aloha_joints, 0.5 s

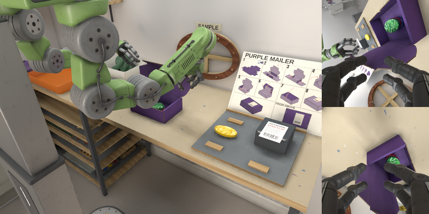R joints 12 -11 74 53 84 -141 -95, 537 -180 197, 16 43 -89, -86 49 9, 30, tips 19 -23 146, 18 23 146, -18 23 146, -18 -23 146. L joints 21 22 40 41 132 -156 -48, 574 169 237, -2 -89 -46, 45 40 -80, 29, tips 19 23 146, 18 -23 146, -18 -23 146, -18 23 147. Torso joints 760. Base. Camera -288 -741 682, 65 56 -51, 63 -78 -7
[0.374, 0.381, 0.693, 0.717, 2.312, -2.719, -0.844, 0.23, 0.019, 0.023, 0.146, 0.018, -0.023, 0.146, -0.018, -0.023, 0.146, -0.018, 0.023, 0.147, 0.214, -0.188, 1.298, 0.920, 1.462, -2.468, -1.656, 0.24, 0.019, -0.023, 0.146, 0.018, 0.023, 0.146, -0.018, 0.023, 0.146, -0.018, -0.023, 0.146, 0.760, 0.000, 0.000, 0.000]

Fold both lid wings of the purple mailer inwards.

[0.308, 0.502, 0.617, 0.764, 2.213, -2.890, -1.311, 0.23, 0.019, 0.023, 0.146, 0.018, -0.023, 0.146, -0.018, -0.023, 0.146, -0.018, 0.023, 0.146, 0.252, 0.115, 1.136, 0.706, 1.640, -2.543, -1.908, 0.24, 0.019, -0.023, 0.146, 0.018, 0.023, 0.147, -0.018, 0.023, 0.147, -0.018, -0.023, 0.147, 0.759, 0.000, 0.000, 0.000]
